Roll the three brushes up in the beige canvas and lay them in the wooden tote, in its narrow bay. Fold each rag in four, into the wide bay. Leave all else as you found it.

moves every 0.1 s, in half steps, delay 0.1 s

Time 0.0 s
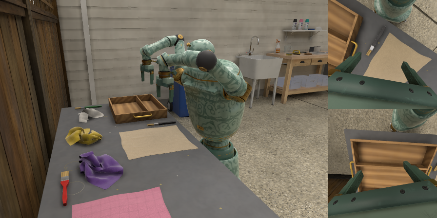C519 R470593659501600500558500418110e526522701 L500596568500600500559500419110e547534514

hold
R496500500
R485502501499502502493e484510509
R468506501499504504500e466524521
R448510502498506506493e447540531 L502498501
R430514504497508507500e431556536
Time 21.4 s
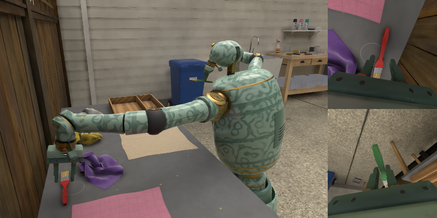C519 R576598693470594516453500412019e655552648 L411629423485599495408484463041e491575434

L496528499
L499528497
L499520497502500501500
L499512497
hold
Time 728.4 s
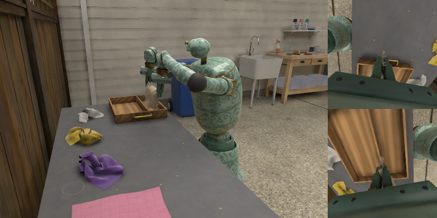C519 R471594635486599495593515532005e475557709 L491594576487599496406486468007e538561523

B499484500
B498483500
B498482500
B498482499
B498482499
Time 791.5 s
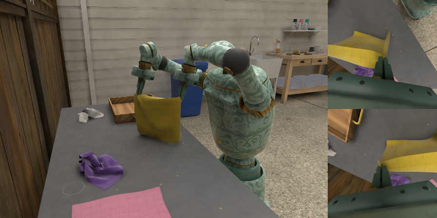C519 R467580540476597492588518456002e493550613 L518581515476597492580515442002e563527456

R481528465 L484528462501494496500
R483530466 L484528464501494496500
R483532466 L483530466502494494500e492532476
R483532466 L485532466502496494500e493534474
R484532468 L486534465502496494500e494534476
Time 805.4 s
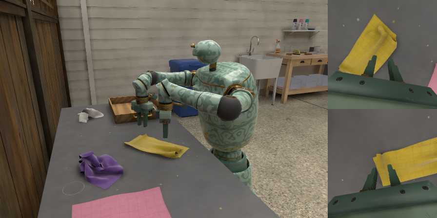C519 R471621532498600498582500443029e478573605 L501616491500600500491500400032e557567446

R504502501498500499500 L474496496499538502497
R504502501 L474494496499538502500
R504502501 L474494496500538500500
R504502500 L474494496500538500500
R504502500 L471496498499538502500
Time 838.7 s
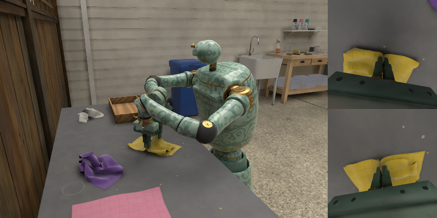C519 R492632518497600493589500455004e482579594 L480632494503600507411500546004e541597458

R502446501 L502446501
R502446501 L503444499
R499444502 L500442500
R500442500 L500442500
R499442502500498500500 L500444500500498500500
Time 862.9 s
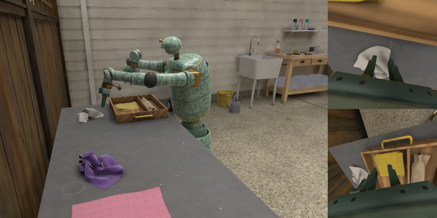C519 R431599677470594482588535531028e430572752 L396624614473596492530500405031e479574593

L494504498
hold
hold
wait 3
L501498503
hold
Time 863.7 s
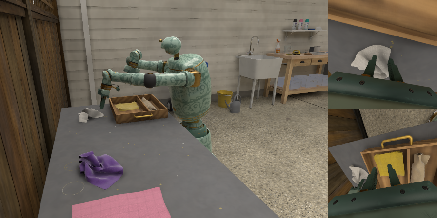C519 R431599677470594482588534531028e430572752 L395625614473596491533500406031e478574596

hold
hold
L500502500
L500506500
L499516497
L498524495499500502500
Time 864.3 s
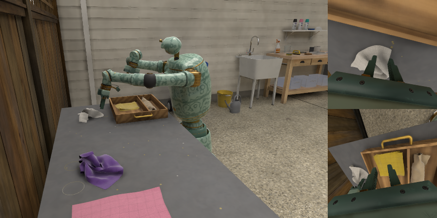C519 R431599677470594482588534531028e430572752 L394627614473596491533500406031e478575596

L495532492
L495534492
L494532493
L495526496
L497518497
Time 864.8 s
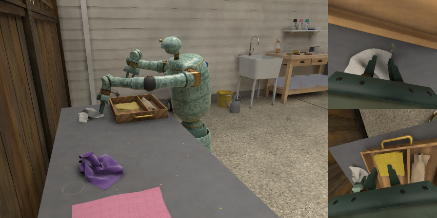C519 R431599677470594482588534531028e430572752 L393635612473596490533500406031e477580597

L499512497
hold
hold
hold
L502500501
L502502501
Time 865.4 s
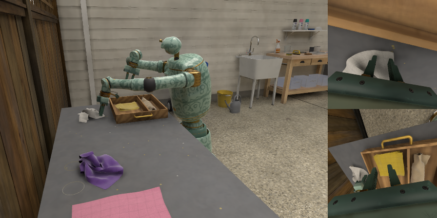C519 R431599677470594482588535531028e430572752 L392637612472596490533500406031e477581597

L502504501
L501506498
L501506498
L502506501
L502506501
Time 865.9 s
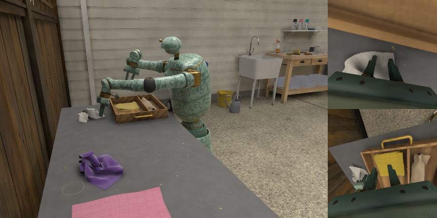C519 R431599677470594482588534531028e430572752 L392638612472596490533500406031e477582597

hold
L502508501
hold
L502506501500500500494
hold
hold
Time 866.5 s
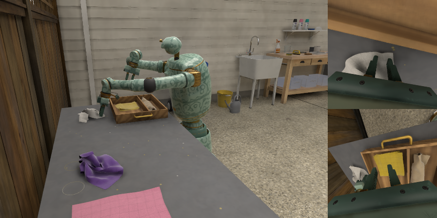C519 R431599677470594482588535531028e430572752 L393638612472595490533500406025e477582597

hold
L500506500500500500496
hold
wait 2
L502506501501500498495
hold
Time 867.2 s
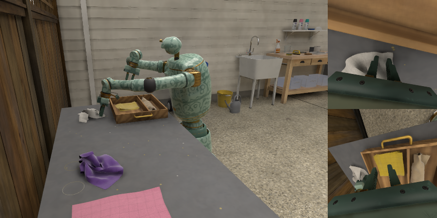C519 R431599677470594482588535531028e430572752 L392638611472595490533500406017e477582597

L501508503500500500500
hold
L502506501500500500495
hold
hold
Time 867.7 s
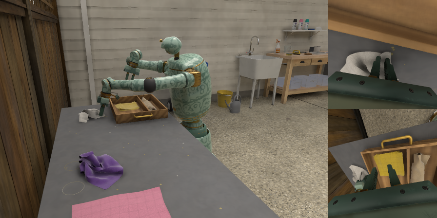C519 R431599677470594482588535531028e430572752 L393638611472595490533500406012e477582597

hold
L499506502501500498496
hold
hold
L502508501
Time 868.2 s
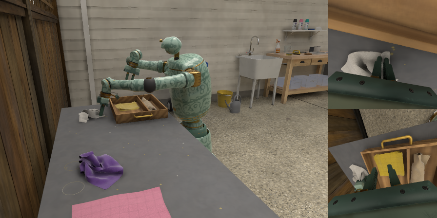C519 R431599677470594482588535531028e430572752 L392638612472596490533499406007e477582597

L502508501500500500497
L502506501
hold
hold
L502508501500500500497
hold
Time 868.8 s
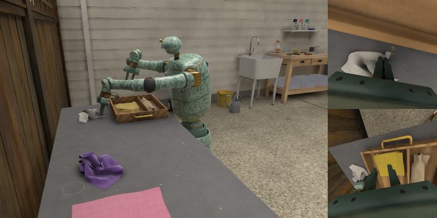C519 R431599677470594482588535531028e430572752 L392638612472595489533499406002e477582597

L502506501
L502506501501500498504
hold
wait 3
L501504498
L502500494
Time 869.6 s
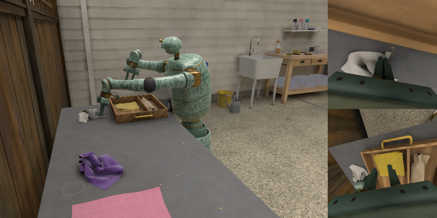C519 R431599677470594482588535531028e430572752 L392638611472595489534499406002e477582597

L504494489
L506486483
L510478480503502499500
L511476476
L511478470
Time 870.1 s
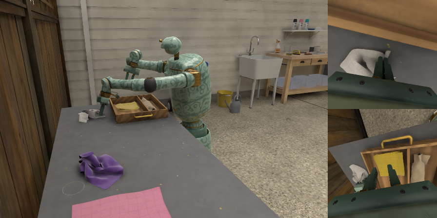C519 R431599677470594482588535531028e430572752 L394636608472596490533500406002e478581594

L513482464
L518486453
L521490444
L523492438
L524494436
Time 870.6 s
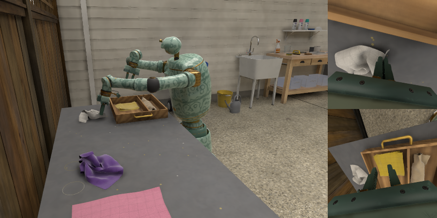C519 R431599677470594482588534531028e430572752 L398632597473596491533500406002e483579586

L525496435
L527496435
L527496435
L525494433
L525496433
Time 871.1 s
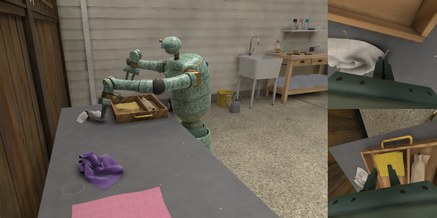C519 R431599677470594482588534531028e430572752 L404631581473596491533500405002e491580577

L527496435
L528496436e530494473
L532494439
L537494441
L541498443
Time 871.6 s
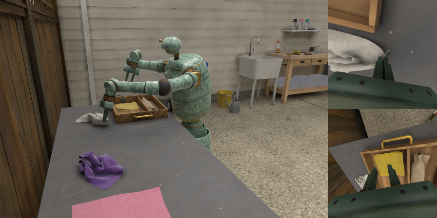C519 R431599677470594482588534531028e430572752 L412630564473596491533500405002e499580569

L545500444
L548500447
L548498447
L548498447
L548498447
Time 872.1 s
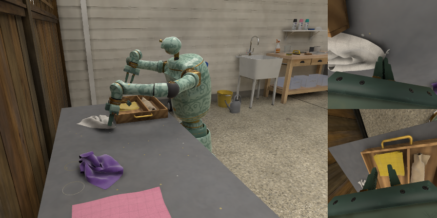C519 R431599676470594482588534531028e430572752 L424630549472596491533500405002e510581562

L547498449
L547498449
L550500448
L550500448
L549498450
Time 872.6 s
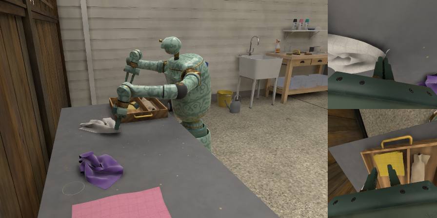C519 R431599676470594482588534531028e430572752 L438630535473596491532501405002e524581556

L552498453
L556500455
L556500455
L555498457
L554498458
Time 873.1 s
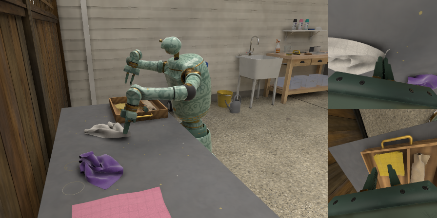C519 R431599676470594482588534531028e430572752 L450630524473596491533501405002e533582554

L557498457
L557498455
L556498455
L549500461
L542500467
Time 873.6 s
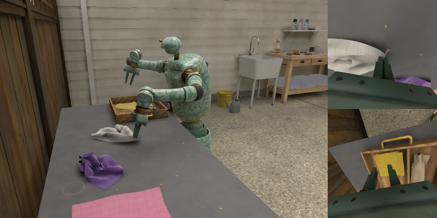C519 R431599676470594482588534531028e430572752 L465630512472596491533501405002e543582553

L533498476
L520498486
hold
L503500499
hold
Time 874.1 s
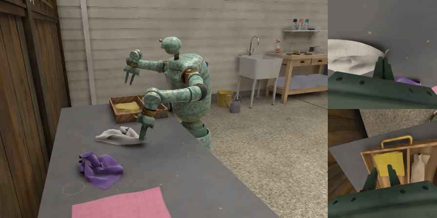C519 R431599676470594482588534531028e430572752 L472630507473596491533501405002e547582553

hold
R497500501498504499500
R492502503499508497500
R484506509497514497500
R479508511495520496500
R474510514493526495500e501516515
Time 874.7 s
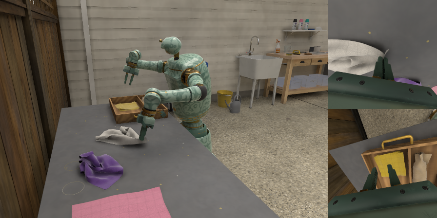C519 R429600677470594482591533526028e430572753 L472630507473596491533501405002e546582553

R468510516492530493500
R466512517492530493500
R466512517492530493503
R468512516492532493500
R466512515492532493500
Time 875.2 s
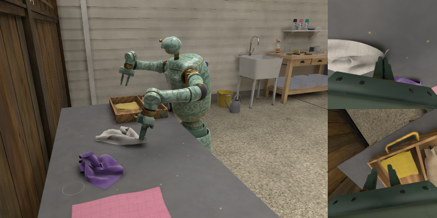C519 R421603681472595483596528500031e430575758 L472630507473596491533500405002e546581553

R466512515492530493500
R466512515493530495500
R468510516493530495500
R468510516492530493500
R466512517492532493500
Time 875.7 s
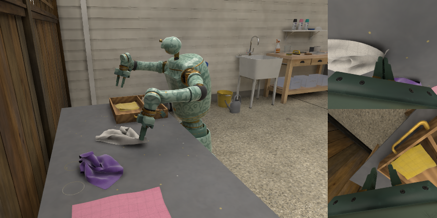C519 R411606685474595485593521468031e431578762 L472630507473596491533501405002e546581553

R466512517492532493500e502514507
R466512515492532493500
R466512515492530493500
R466512515493530495500
R468512516493530495500
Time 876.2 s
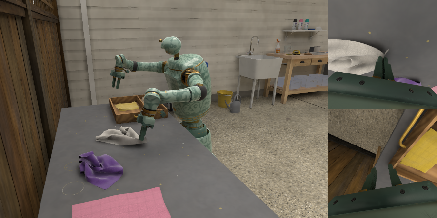C519 R403609688476596485582512444031e431580763 L472630507473596491533501405002e546581553

R468512516492530493500
R468510516492530493500
R471510515493528495500
R474508512493524495500
R482506508495518496500
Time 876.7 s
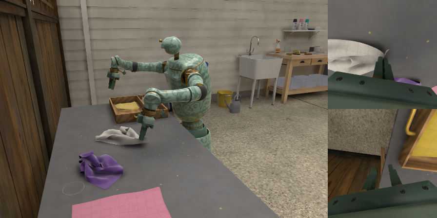C519 R394613692478596485565503424031e432581764 L472630507473596491533500405002e546581553

R490502505498510499500
R497500503500504500500
hold
hold
hold
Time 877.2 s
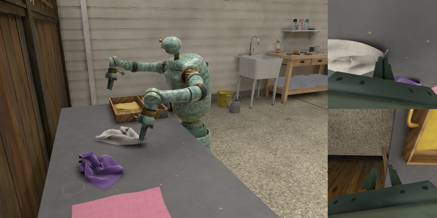C519 R391614693479597485558500418031e432581764 L472630507473596491533500405002e546581553

hold
L501498503
B500501500
L499498504
L499498504 B500502500
L498498506 B500503500
L500498506 B500504500
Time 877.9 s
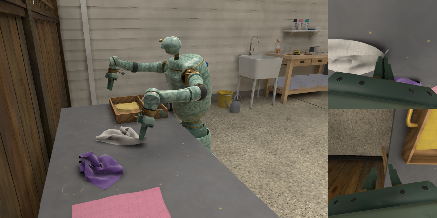C519 R391614692479597485558500418031e432581764 L472630507473596491533500405002e547581552

L500500506 B500504500
L499500508 B499504500
L496498509 B499504500
L498498510 B500505500
L496498511 B500506500
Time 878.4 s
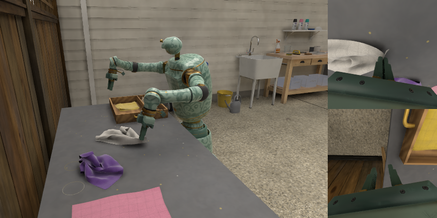C519 R392614691479597485558500418031e433581762 L472630507473596491533500406002e548581550

L496500511 B500506500
L497498514 B499506500
L497498514 B499507500
L496498516 B500507500
L494498515 B500508500
